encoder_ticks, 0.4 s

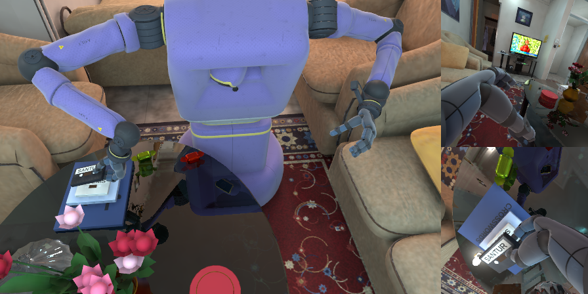R joints 112 66 -119 123 59 -91 -26, 454 -432 104, 0 -91 -42, -1 42 -91, 6, tips 17 30 105, 26 51 106, 7 51 106. L joints -29 65 24 136 63 -7 53, 486 277 201, 28 -81 -52, -96 -19 -23, 83, tips 17 11 104, 26 -92 107, 7 -92 107. Torso joints 64. Camera 1065 -106 814, -69 4 -72, 8 100 -2
3319,2794,698,3451,2720,1009,1758,6,17,30,105,26,51,106,7,51,106,1720,2787,2323,3599,2767,1963,2647,83,17,11,104,26,-92,107,7,-92,107,64

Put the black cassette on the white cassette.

3300,2793,692,3432,2703,1029,1758,0,21,62,88,26,30,94,7,40,101,1720,2786,2324,3599,2767,1963,2647,83,17,11,104,26,-92,107,7,-92,107,64
